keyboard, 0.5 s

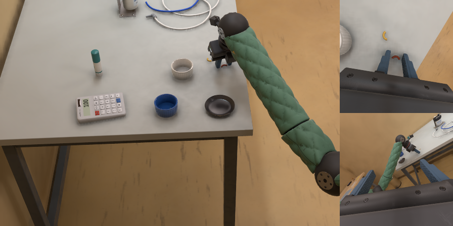R 594 942 1332, -99 10 -11, -6 41 91, 110. L 98 1189 1392, -11 93 36, 96 0 29, 29. Camera 1204, -5 71 70, 100 6 0

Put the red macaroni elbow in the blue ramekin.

L> d1 x3
